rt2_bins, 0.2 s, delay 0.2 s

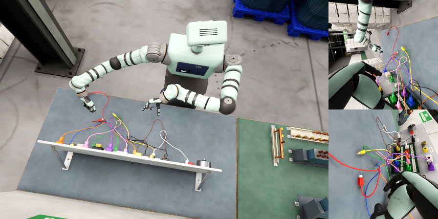R 405 -631 114, 41 -22 -89, 47 88 0, 19, tips 14 17 91, 14 61 91, 5 36 62. L 398 -209 251, 69 -13 -71, 18 98 0, 60, tips 13 10 103, 13 -89 104, 5 -37 62. Base. Camera 764 -136 1290, -36 0 -93, -15 99 6

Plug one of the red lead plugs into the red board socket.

0 132 136 120 144 148 95 251 128 132 127 129 123 126 128 128 127 128 128 128 128 128 128 63 128 128 128 128 128 128 128 128 128 128 128 128
